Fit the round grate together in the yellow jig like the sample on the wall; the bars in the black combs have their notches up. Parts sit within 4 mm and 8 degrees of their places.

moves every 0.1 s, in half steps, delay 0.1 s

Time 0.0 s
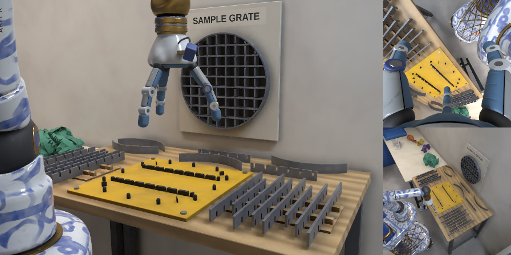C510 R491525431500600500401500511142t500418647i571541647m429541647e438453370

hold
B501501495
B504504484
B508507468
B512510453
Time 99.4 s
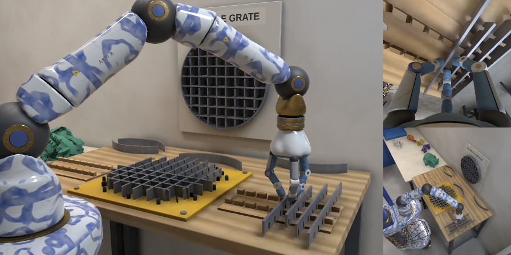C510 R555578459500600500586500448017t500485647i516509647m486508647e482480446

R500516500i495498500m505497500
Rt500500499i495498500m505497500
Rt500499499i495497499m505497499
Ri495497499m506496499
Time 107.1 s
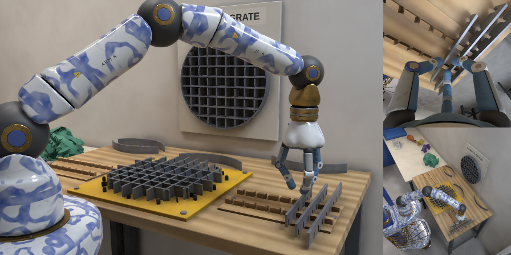C510 R561572456499600500586501450023t500481647i517509647m483510647e485482443

hold
R500500500
hold
R500502500t500503500i497498500m503498500
R500514500498502499500t500505500i495497500m505497500
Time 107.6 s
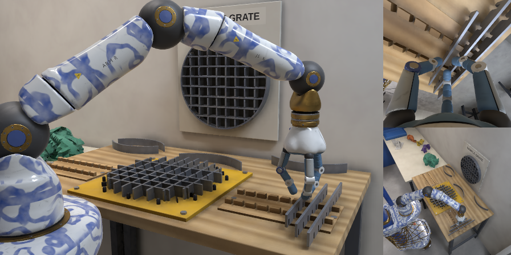C510 R562574455500600501586500449023t500481647i517509647m483510647e486483442

R500526500i495497500
R499530502t500505500i495497500m505497500
R500526500t500505500i494497500m505497500
R500516500t500505500m505497500
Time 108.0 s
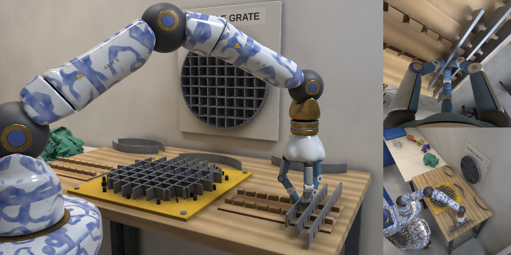C510 R562580455501600500586499448011t500486647i511506647m488507647e487485443

Rt500499500i499499500m505497500
R500502500t500499499i500499499m505496499
Rt500502499i498498499m504497499
Rt500514494i484490490m514491490
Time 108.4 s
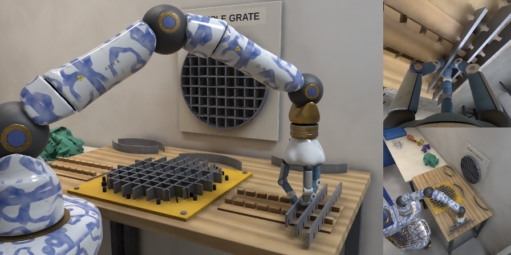C510 R562581455501600500586499448006t500486647i509505647m493505647e487485444

Rt500525486i472484478m526485478
Rt500531479i466480467m533480466
hold
Rm532481468
R500494500
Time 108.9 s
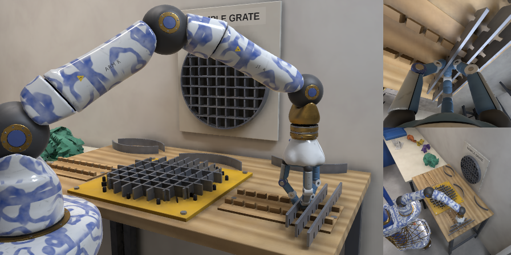C510 R562581456501600500586499448000t500489646i505504645m495504646e487486444

R500478500
R500456500
R496434503500498500500
R489424512500492500500
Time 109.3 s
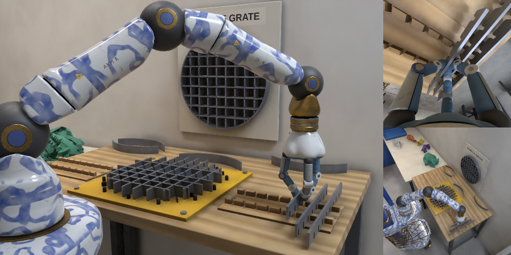C510 R561575455501600500586499449000t500490646i505504646m495504646e486484443

R469440540499478502500
R448466565499464502500
R432486586499454502500
R425494596499448502500
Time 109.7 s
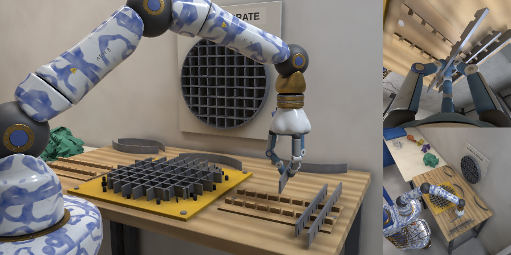C510 R554565466501600500594499466000t500490646i505504646m495504646e480477445

R420498600499446502500
R420498600499446502500
R420498600501446503500
R423498599501446503500
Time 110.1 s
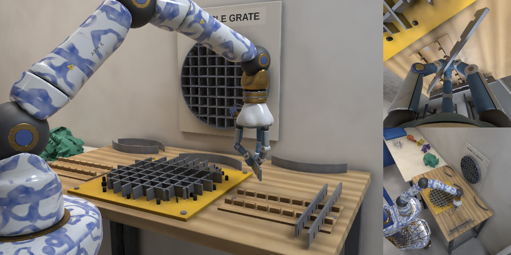C510 R537565487500600499600500506000t500490646i505504646m495504646e471472451

R423500599499446502500
R420498600499446502500
R420498600501446503500
R421498598501446503500
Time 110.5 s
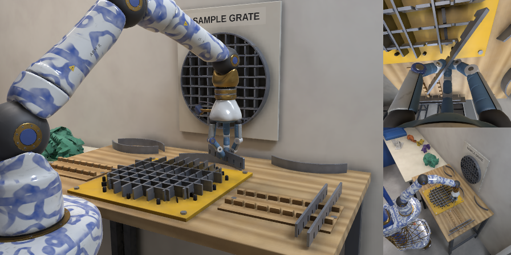C510 R520565508500600498590501544000t500490646i505504646m495504646e464471457

R423498599501446503500
R423500599501446503500
R427504592501450503500
R439510578500458500500
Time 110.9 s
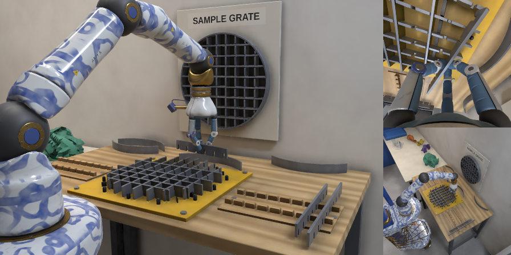C510 R504565529499600498565502576000t500490646i505504646m495504646e460475466

R461520550500474500500
R480528523502486501500
R494520506
hold
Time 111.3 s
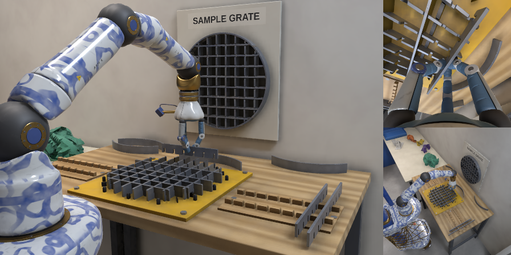C510 R496570538499600498551502586000t500490646i505504646m495504646e459481472

hold
hold
hold
R499506497503500499500
R497516496
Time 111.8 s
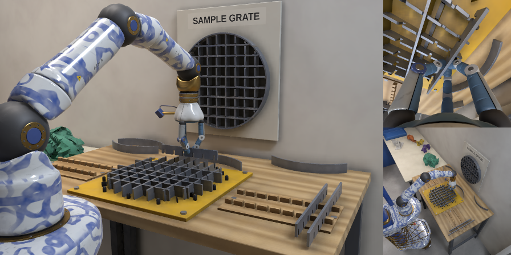C510 R496570538499600499551502586000t500490646i505504646m495504646e459481472

R499520497503502499500
R500522500
R501522498
R500518500
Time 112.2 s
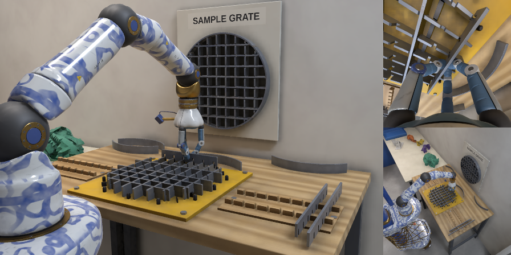C510 R496575538499600500552500585000t500490646i505504646m495504646e459481472

hold
hold
hold
R500500500t500515491i482489486m518489486
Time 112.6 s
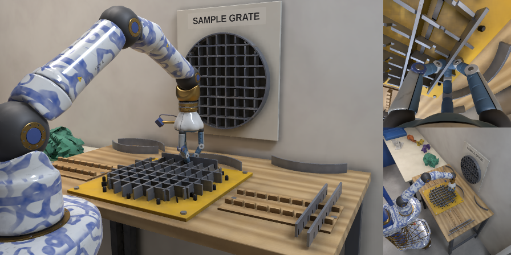C510 R496577538499600500552500585000t500490646i505504646m495504646e459482473

Rt500499500i499500500m501500500
Ri501500500m499500500
Rt500499500i501501500m499501500
Rt500499499i501501499m499501499
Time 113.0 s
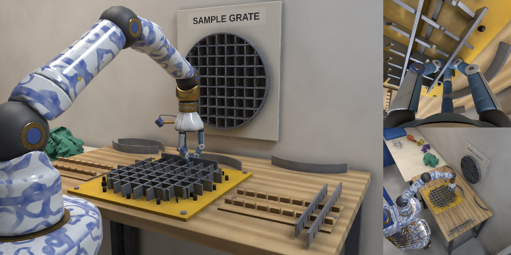C510 R496577538499600500552500585004t500487647i507505646m494505646e459482473

Rt500499499i502501499m498501499
Rt500492499i508504500m491504500
Rt500491500i509504501m491504501
Rt500495501i510504502m489504502
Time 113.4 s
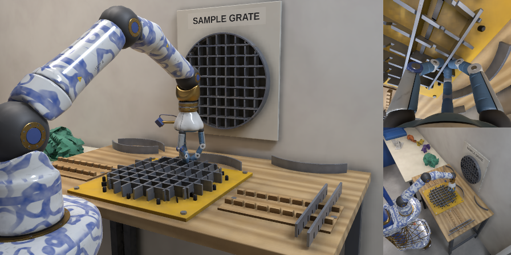C510 R496577538499600500552500585010t500482646i509507645m492507645e459482473

Rt500500501i510504503m489504503
R500498500i511504503m488504503
R500494500i512504503m487504503
R502480496i513504504m486504504
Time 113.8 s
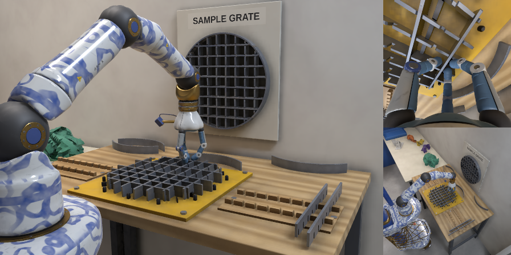C510 R496576538499600500552500585016t500480647i511508644m489508644e459481473

R508462490500504500500i514504504m485504504
R524460470500514500500i505501502m491503503
R551470439500532500500i497499500m503499500
R573484412500544500500i494498499m507498499
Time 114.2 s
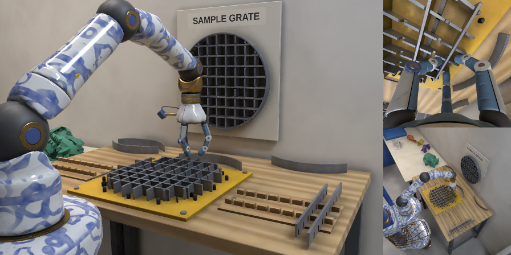C510 R499570534500600500558500581033t500480647i523512648m475512648e459478470

R582494401500550500500
R583498399500552500500i497499499
R583498397500554500500
R585498398500554500500
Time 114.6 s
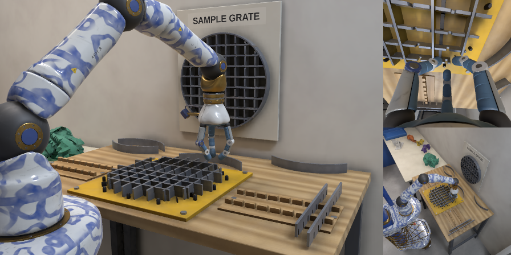C510 R517568513500600501584500555025t500480647i518510647m482510647e463473461

R585498398497552501500
R585500398497552501500
R584500400498552499500
R583500397498554499500
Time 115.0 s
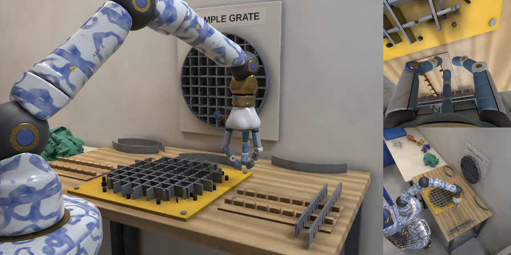C510 R535568491499600500598501518024t500480647i517510647m482510647e470473454

R583498399498552499500
R584500400499552497500
R585500398501552498500
R581502403501550498500
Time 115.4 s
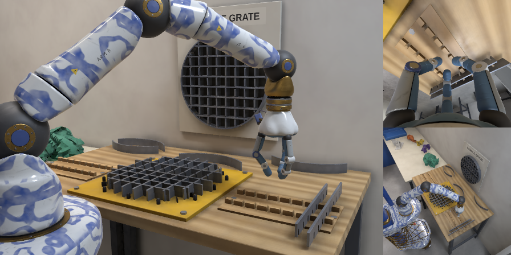C510 R553568470500600500598500479024t500480647i517510647m482510647e478477448

R577506405498548499500
R559518430498538499500
R534532459499522497500
R513532484
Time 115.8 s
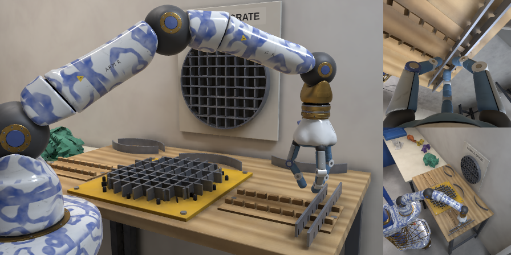C510 R567571453499600500587501450024t500480647i517510647m482510647e489486441

hold
R500504500500500500500
hold
hold
R499512502t500506500i495497500m505497500
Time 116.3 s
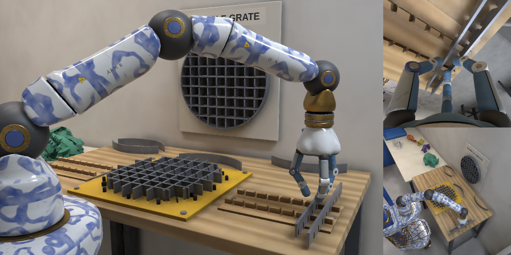C510 R568574451500600500586500449024t500480647i517510647m482510647e490488441

R499526502
R500534500500502500500t500506500i495497500m505497500
R500530500t500506500i495497500m505497500
R500518500t500506500i495497500m505497500
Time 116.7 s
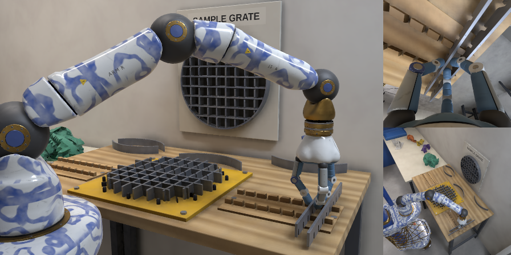C510 R568580452500600500586500448013t500486647i513507647m487507647e491490441

R500506500t500504500i495497500m505497500
Rt500500499i499500499m506496499
Rm506496499
Rt500509496i491494495m508494495
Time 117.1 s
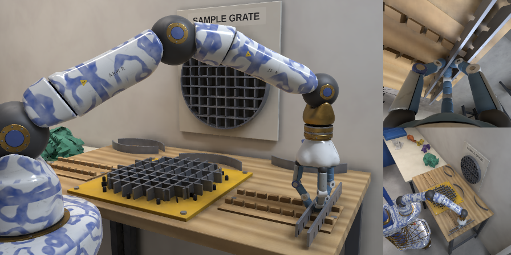C510 R568581452500600500585500448007t500487648i509506647m492506648e492491441

Rt500522489i478486485m521487484
Rt500531481i468481472m531481470
Rt500532478i468480469m533480466
hold
R500494500i469480469m532480467
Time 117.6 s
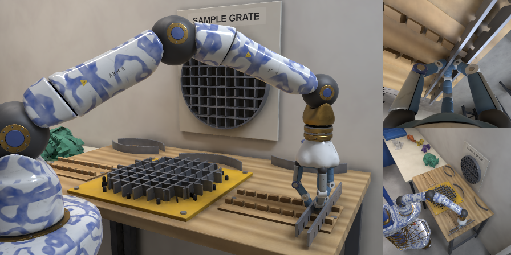C510 R568581452500600500585500448000t500490647i505505645m495505646e492491441

R500476500
R500454500
R496432503500496500500
R486424513500492500500
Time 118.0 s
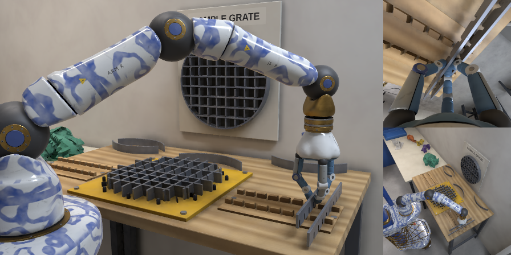C510 R568575452500600500586500448000t500490647i505505645m495505646e491489441

R463440539500478500500
R438468564500462500500
R420486584499452502500
R412494591499448502500
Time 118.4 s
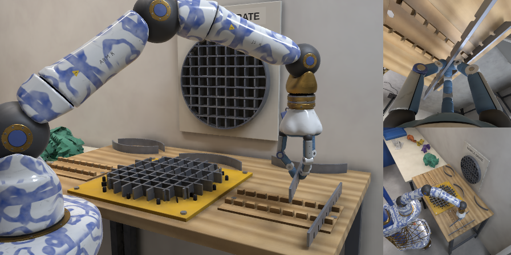C510 R558565462501600500594499467000t500491647i505505645m495505646e483480443

R407498595499446502500
R407498595499446502500
R408498593499446502500
R411498592499446502500
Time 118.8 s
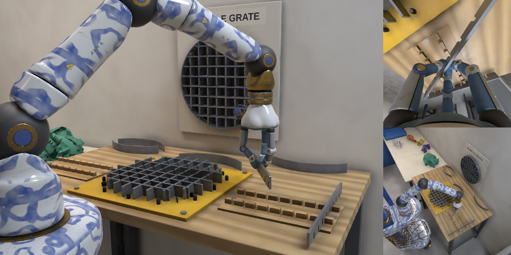C510 R539565482501600499600499506000t500491647i505505645m495505646e472471449

R410498594500446504500
R410498594500448504500
R411498592501448503500
R408496593501446503500
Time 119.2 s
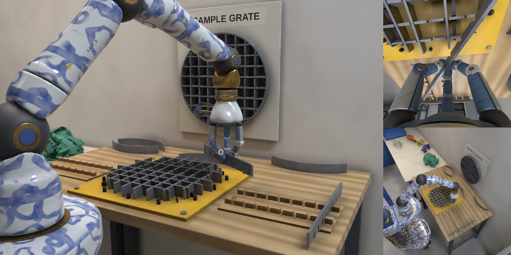C510 R520565502499600499590501544000t500491647i505505645m495505646e463469454

R408496593499446502500
R411500592499448502500
R416504586501452503500
R426508576501458503500
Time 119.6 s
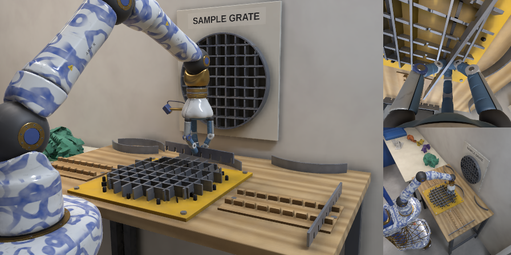C510 R500565521499600498566502575000t500491647i505505645m495505646e457469461

R453518549502470501500
R476528523502486501500
R494520506502496501500
R499506502
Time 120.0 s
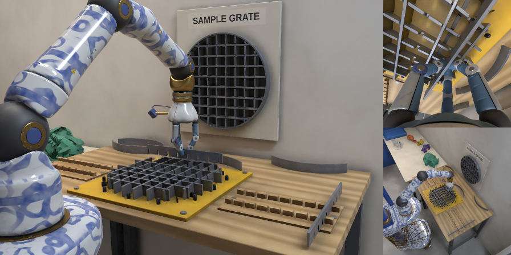C510 R491570531499600498551502586000t500491647i505505645m495505646e455473467

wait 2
R501498498
hold
R499502497
R497510496
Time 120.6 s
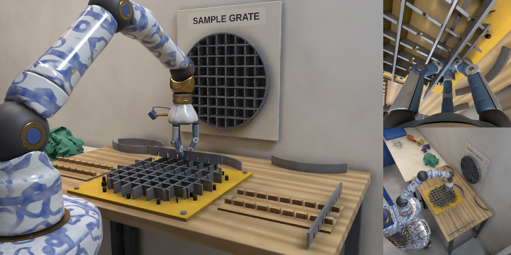C510 R491570531498600498551502586000t500491647i505505645m495505646e456473467

R499518497
R498522499
R498522499
R500520500
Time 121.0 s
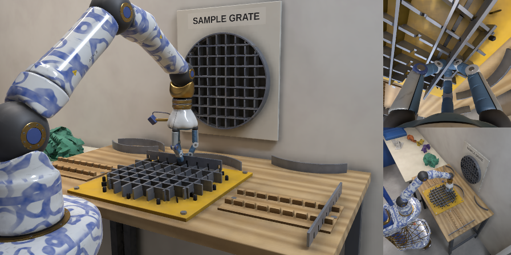C510 R491574530498600498551502586000t500491647i505505645m495505646e456474468

R501514498
hold
hold
R500498500
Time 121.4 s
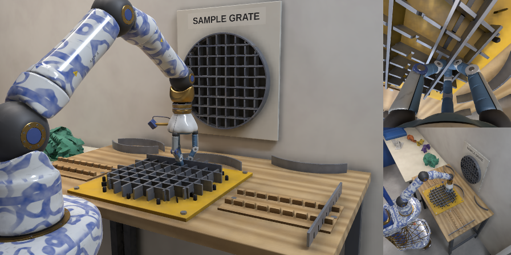C510 R491577530498600498551502586000t500491647i505505645m495505646e457475469

hold
Rt500516491i482488487m518488486
Rt500501500i499500500m501500500
Rt500499500i501500500m499500500
Rt500499500i501501500m499501500
Rt500499499i501500499m498500499
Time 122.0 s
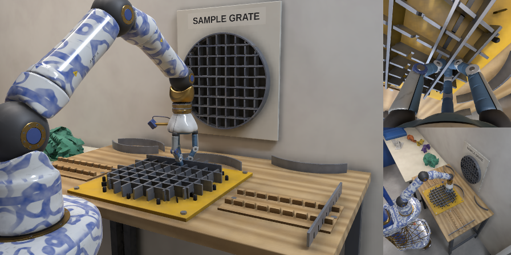C510 R491577530498600499551502586003t500488648i506506646m494506647e457475469

Rt500498499i502501499m498501499
Rt500492499i508503500m490504500
Rt500492499i508503501m487504500
Rt500495500i509503502m486505501
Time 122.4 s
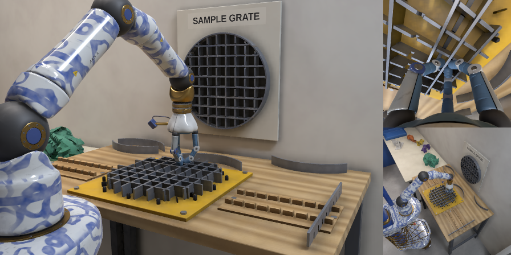C510 R491577530498600499551502586008t500485647i508507645m493507645e457475468

Ri510503503m486504502
R500500500i511503503m486504503
R502494501i512503504m485504504
R504480497i514503504m484503505
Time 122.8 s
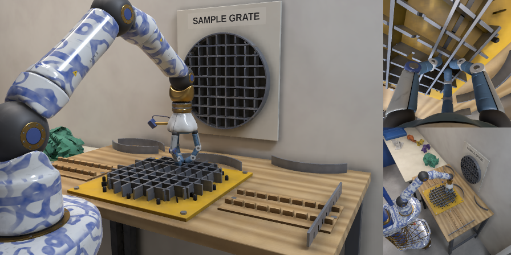C510 R491577530498600499551502586016t500480647i510509644m488509643e456475468

R507464495501502498500i515503505m483503506
R521464478500512500500i506501502m494501503
R549468452500528500500i497499499m506499500
R572480427500540500500i494499499m510498499
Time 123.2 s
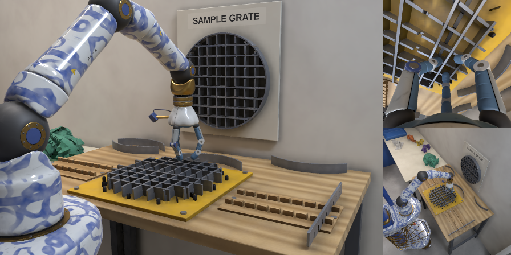C510 R493571528499600499554502584034t500480647i523511648m473512648e456472466

R582490417500546500500i494499499
R586498413500548500500i497499499m505499499
R589500412499548497500m502499499
R589500412499548497500
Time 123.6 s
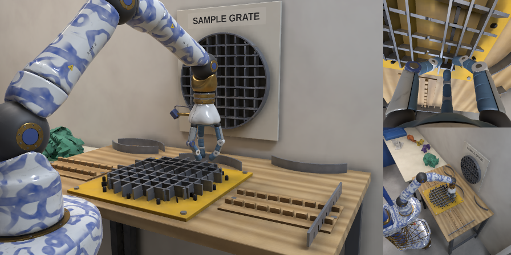C510 R510568512499600500578501562024t500480647i517510647m482510647e460469458

R586498413498546499500
R586498413500546500500
R588500414501548498500
R589500412499548497500
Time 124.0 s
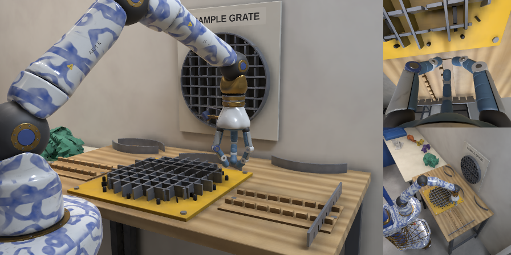C510 R529568493499600500595501532023t500480647i517509647m483510647e467470453

R586500413498548499500
R586498413500548500500
R588500414501546498500
R589500412499546497500
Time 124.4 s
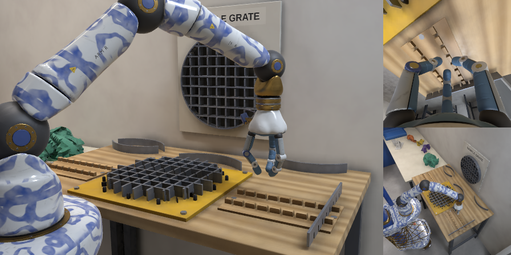C510 R547568475499600500600501496023t500480647i517509647m483510647e477476448

R586500413499548497500
R582502417501546498500
R579510422501542498500
R559520441499532497500
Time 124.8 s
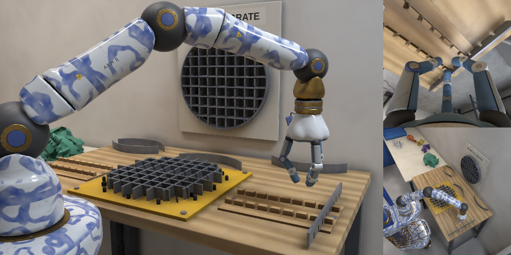C510 R566568456499600500593501462023t500480647i517509647m483510647e488486442

R533532468499518497500
R512528491
R503514499
hold
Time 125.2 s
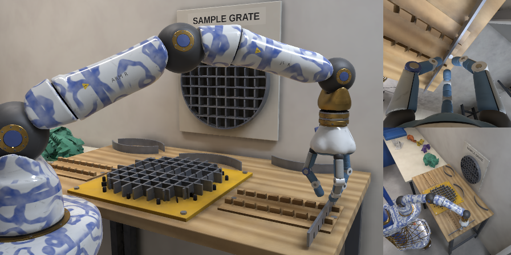C510 R574574448500600500586500448023t500480647i517509647m483510647e495495438

hold
R498514499500500500500t500503500i497499500m502499500
R499530497t500506500i496498500m504498500
R501534498i496498500
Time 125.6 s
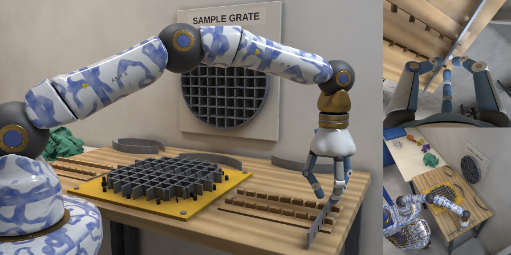C510 R574575448500600500586500449022t500481647i517509647m483510647e495495438

R500528500t500506500i496497500m504497500
R500518500t500506500i496497500m504497500
R500508500t500500499i495497500m504497500
Ri495497500m505497500
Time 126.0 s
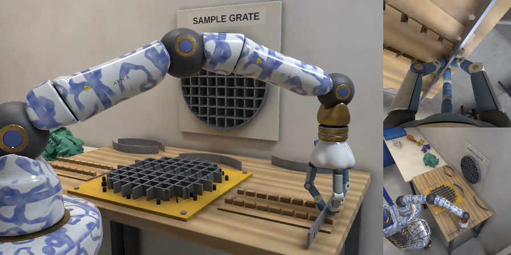C510 R574581448500600500586500449011t500487647i512507647m488507647e496497438

Rt500498499i495497499m505497499
Ri495497500m505497500
Ri499500499m505497499
Rt500511495i487492492m513492492
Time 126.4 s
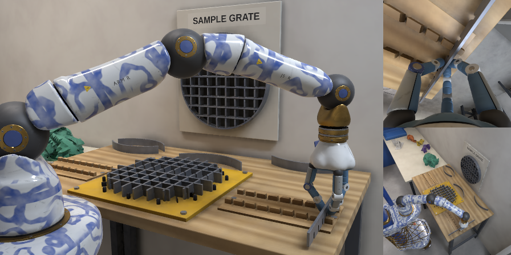C510 R574581448500600500586500449006t500485647i508504647m492505647e496497438

Rt500522487i474485478m525485478
Rt500529480i466480466m533481466
R500494500t500527481i467481467
R500478500t500527482m532482468
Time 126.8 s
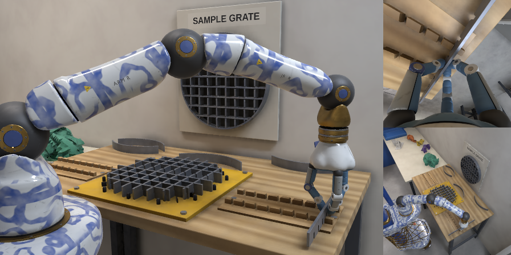C510 R574582448500600500586500449000t500488645i505503645m495503646e496497438

R497456501
R495434502500498500500
R488420509500494500500i468481468
R465436526500484500500
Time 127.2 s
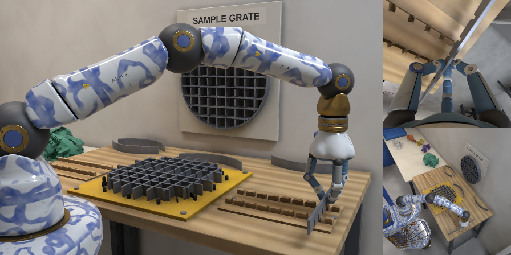C510 R574574448500600500586500449000t500488645i505503645m495503645e494494438

R438462546499470502500
R416484561499460502500
R405492569499454502500
R399496572499452502500
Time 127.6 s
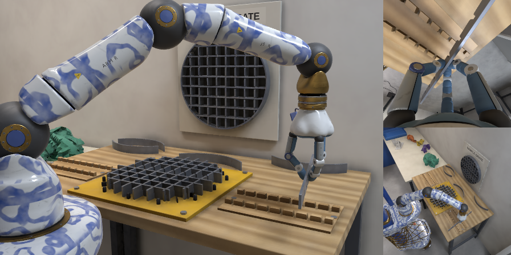C510 R563565456500600500594500467000t500488645i505503645m496503645e485481442

R399496572499452502500
R401498573499450502500
R402498572499450502500
R401496573500452504500
